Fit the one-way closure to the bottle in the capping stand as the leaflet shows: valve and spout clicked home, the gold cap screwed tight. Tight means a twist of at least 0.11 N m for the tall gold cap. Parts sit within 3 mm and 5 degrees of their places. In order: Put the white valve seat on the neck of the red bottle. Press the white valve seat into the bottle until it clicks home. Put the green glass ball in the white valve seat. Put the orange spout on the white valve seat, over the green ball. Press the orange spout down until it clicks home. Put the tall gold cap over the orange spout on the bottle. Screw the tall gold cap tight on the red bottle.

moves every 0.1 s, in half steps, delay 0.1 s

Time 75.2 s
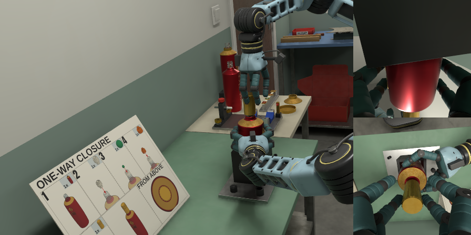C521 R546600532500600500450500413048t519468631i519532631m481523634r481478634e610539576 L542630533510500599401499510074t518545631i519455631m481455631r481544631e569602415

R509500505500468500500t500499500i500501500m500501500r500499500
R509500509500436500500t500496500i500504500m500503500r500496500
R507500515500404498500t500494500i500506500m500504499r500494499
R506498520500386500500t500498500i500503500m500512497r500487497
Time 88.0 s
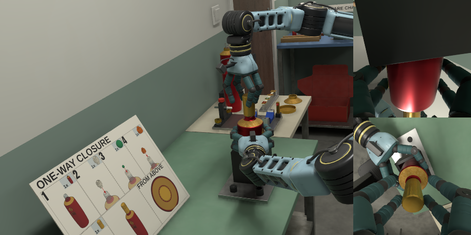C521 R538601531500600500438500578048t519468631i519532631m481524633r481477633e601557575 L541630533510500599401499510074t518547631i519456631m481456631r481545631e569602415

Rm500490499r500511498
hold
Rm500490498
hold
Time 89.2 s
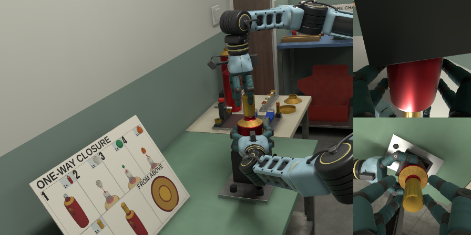C521 R537601534501600500498500600048t519468631i519532631m481524634r481479634e601556575 L541630533510500599401499510074t518547631i519456631m481456631r481545631e569602415

R514500519500624500500 Li499539492m499540490r499458491
R516500517500624500500 Li499539492m499540490r499458491
R519500514500624500500 Li499539492m499540490r499458491
R521500512502624500500 Li499539492m499540490r499458491
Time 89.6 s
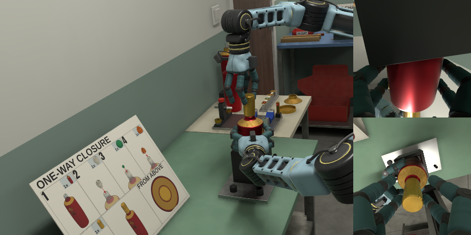C521 R539601538500600500574500567048t519468631i519532631m481523634r481478634e603554579 L542630534510500599401499510074t518547631i519456631m481456631r481545631e569602415

R523500508500624500500 Li499539492m499540490r499458491
R524500504500624500500 Li499539492m499540490r499458491
R526500500500624500500e511480507 Li499539492m499540490r499458491
R526500498500624498500 Li499539492m499540490r499458491
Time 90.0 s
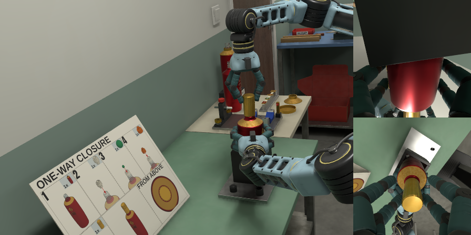C521 R542601539499600500600501498048t519468631i519532631m481523634r481478634e606552582 L541630534510500599401499510074t518547631i519456631m481456631r481545631e569602415

R524500494500624498500 Li499539492m499540490r499458491
R521500490500624498500 Li499539492m499540490r499458491
R521500486500622500500 Li498539492m499540490r499458491
R517500486500612500500 Li498539492m499540490r499458491
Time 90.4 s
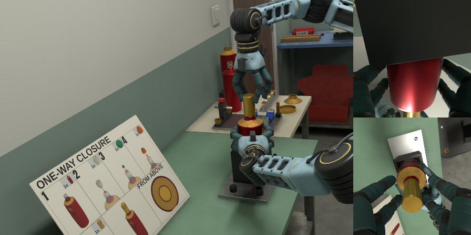C521 R545601538500600500572500430048t519468631i519532631m481522634r481477634e608548583 L542630534510500599401499510074t518547631i519456631m481456631r481545631e569602415

R515500487500594500500 Li498539492m499540490r498458491
R509500491500560498500 Li498539492m498540490r498458491
R508498495500530498500 Li498539492m498540490r498458491
Li498539492m498539490r498458491
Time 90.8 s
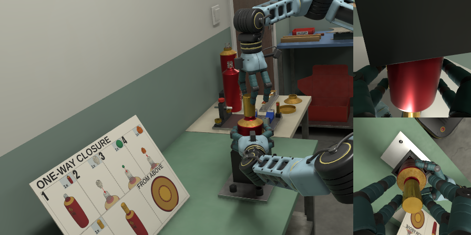C521 R547601536500600500528500404048t519468631i519532631m481522634r481478634e609545582 L541630533510500599401499510074t518547631i519456631m481456631r481545631e569602415

Li498539492m498539490r498458491
R504500500 Lt501469497i498539492m498539490r498458491
R504500498500504500500 Li498539492m498539490r498458491
R506500495500528500500 Li498539492m498539490r498458491
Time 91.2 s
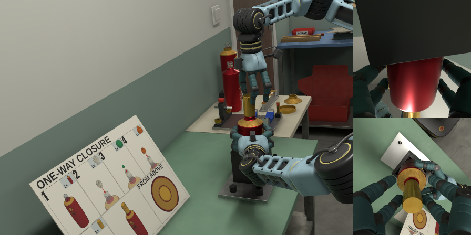C521 R547601536500600500526500403048t519468631i519532631m481523634r481478634e609545582 L541630533510500599401499510074t518547631i519456631m481456631r481545631e569602415

R505498491500548500500 Li498539492m498539490r498458491
R505498491500544502500 Li498539492m498539490r498458491
R506498495500526502500 Li498539492m498539490r498458491
Li498539492m498539490r498458491
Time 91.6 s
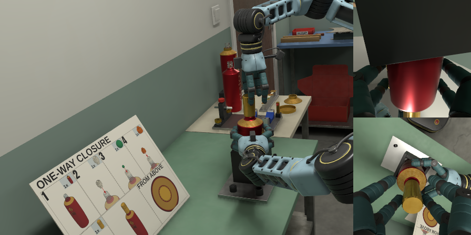C521 R547601535500600500504500400048t519468631i519532631m481523634r481478634e609544581 L541630533511500599401499511074t519547631i519456631m481456631r481545631e569602415

Li498539492m498539490r498458491
Li498539492m498539490r498458491
R504500500500504500500 Li498539492m498539490r498458491
R504500498500520500500 Li498539492m498539490r498458491
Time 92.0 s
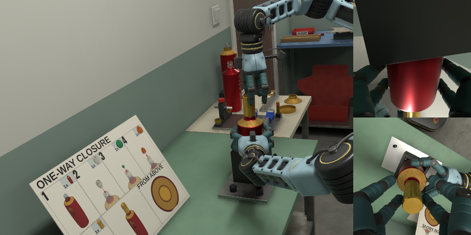C521 R547601535500600500502500400048t519468631i519532631m481523634r481478634e609544581 L541630533511500599401499511074t519547631i519456631m481456631r481545631e569602415

R503500494500536500500 Li498539492m498539490r498458491
R503498494500532500500 Li498539492m498539490r498458491
Li498539492m498539490r498458491
R504498498500506500500 Li498539492m498539490r498458491
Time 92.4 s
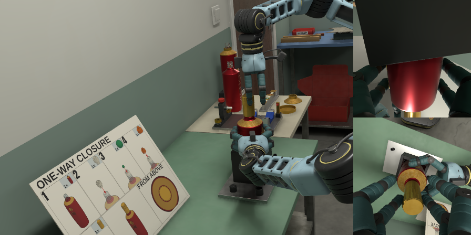C521 R547601534500600500486500401048t519468631i519532631m481523634r481479634e609543580 L541630533510500599401500510074t519547631i519456631m481457631r481546631e569602415

Li498539492m499539490r498458491
Li498539492m499539490r499458491
Rm500493499r500507498 Lt500477498i499530496m499530494r499467495
Rm500498500r500502500 Lt500492500i500510500m500510499r500489500
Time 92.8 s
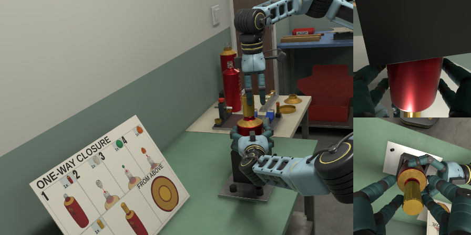C521 R547601534500600500485500401048t519468631i519532631m481523634r481479634e609543580 L541630533510500599401500510074t519547631i519456631m481457631r481546631e569602415

Rt500499500i500501500m500501500r500499500 Lt500501500i500499500m500499500r500501500
Rt500496500i500504500m500503500r500497500 Lt500503500i500497500m500497500r500503500
Rt500494500i500506500m500505499r500495499 Lt500504500i500494500m500495500r500503500
Rt500485500i500515500m500523496r500475496 Lt500515500i500482500m500480500r500515500
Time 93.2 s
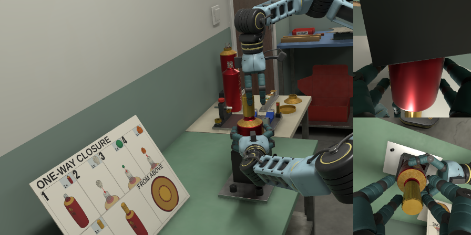C521 R547601534500600500485500401052t519466631i519534631m481525635r481476634e609543579 L542630533511500599401500511080t519551631i519455631m481455631r481550631e569602415

Rt500490500i500510500m500519497r500475495 Lt500516500m500482500r500517500
Rt500497500i500503500m500513497r500485497 Lt500509500r500511500
Rt500503500m500503499r500498499 Lt499500500r500503499
Rm500500499r500503500 Lt500497500m500499500r500498500
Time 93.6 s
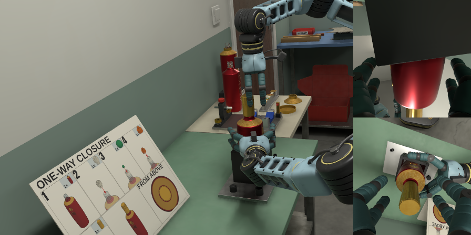C521 R547601533500600500485500401071t519456631i519543632m481543632r481454631e609543579 L542630533511500599401500511111t519566631i519438631m481437631r481565631e570602415

Rm500499500 Lt500498500
hold
R502498502
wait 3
R504496502r500501501
R504480502
R504462502r500501500 L502498498
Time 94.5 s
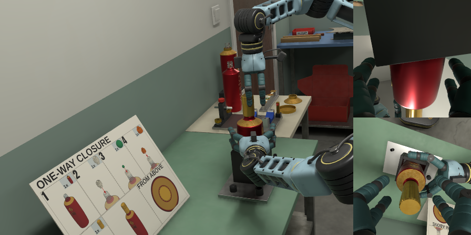C521 R547601534500600500485500401067t519458631i519542632m481542631r481457631e609543579 L542630533511500599401500511110t519563631i519437631m481437631r481563631e569602415

R507446511 L500496482
R514440525 L498494460
R529446550e533474531 L496492432
R541456572 L492492412
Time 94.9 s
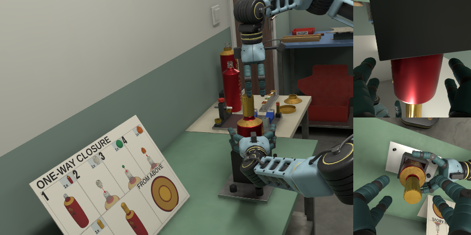C521 R548593535500600500485500401067t519458631i519542632m481542631r481458631e611540580 L542630530510500599401500510110t519563631i519437631m481437631r481563631e570601413

R546464588 L491490400
R547468590 L491490402
R539474577 L494492418
R530482557 L496494440
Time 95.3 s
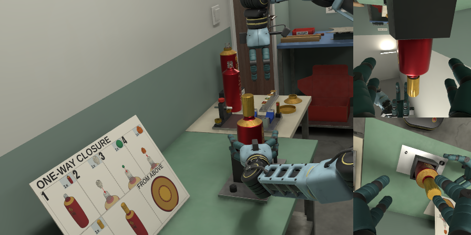C521 R554586549499600500485500401067t519458631i519542632m481542631r481458631e619537590 L540628514510500599401500510110t519563631i519437631m481437631r481563631e576597402

R517490533 L499496466
L498498484
hold
hold
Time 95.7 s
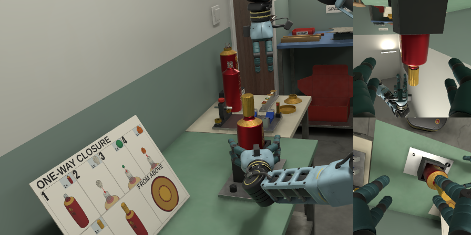C521 R558584556500600500485500401067t519458631i519542632m481542631r481458631e624537595 L539628506510500599401500510110t519563631i519437631m481437631r481563631e578595398

hold
hold
hold
hold
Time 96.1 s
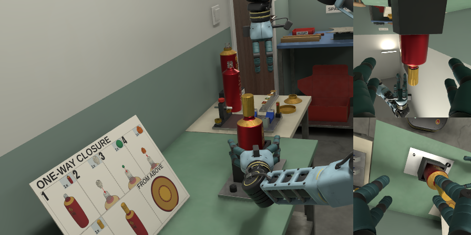C521 R558584556500600500485500401067t519458631i519542632m481542631r481458631e624537595 L539628506511500599401500511110t519563631i519437631m481437631r481563631e578595398

hold
hold
hold
hold
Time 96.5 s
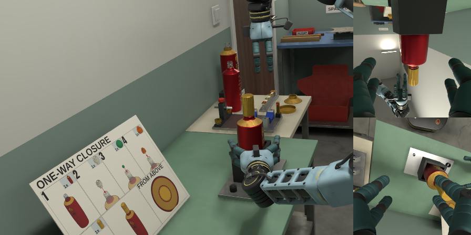C521 R558584556500600500485500401067t519458631i519542632m481542631r481458631e624537595 L539628506511500599401500511110t519563631i519437631m481437631r481563631e578595398

done
